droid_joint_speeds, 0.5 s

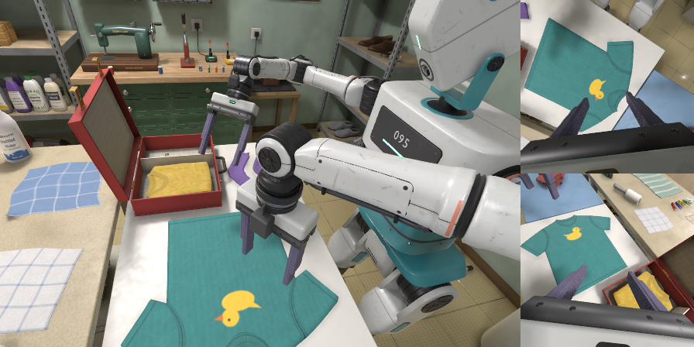R joints 83 64 -70 106 98 -67 -13, 529 -211 224, 38 48 -79, 81 -59 3, 96. L joints 125 28 -119 92 -59 80 -88, 478 143 222, 0 0 -100, -62 79 0, 88. Torso joints 343. Base. Camera 592 423 681, -22 -74 -63, -97 23 7

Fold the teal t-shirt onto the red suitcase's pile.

[0.15, -0.23, -0.14, 0.00, -0.05, -0.41, -0.15, 0.44, -0.02, 0.08, -0.12, 0.17, -0.08, -0.17, 0.40, 0.41, 0.004, 0.000, 0.000, 0.000]
